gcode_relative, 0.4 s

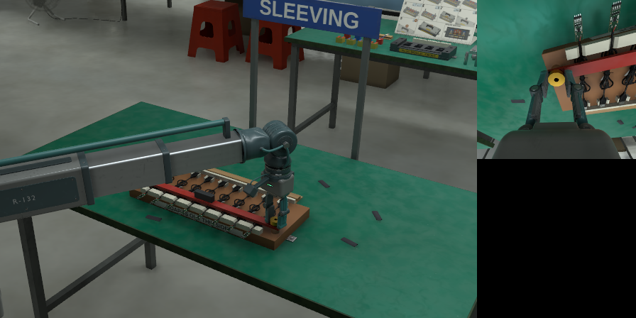R 817 -52 69, 1 0 -100, -35 94 0, 29. Base. Camera 187 -1218 903, 37 81 -45, 91 -41 1

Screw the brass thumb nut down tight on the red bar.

G91 G1 X0.0 Y0.7 Z1.0 A0.0 B0.0 C-8.7 S13.7
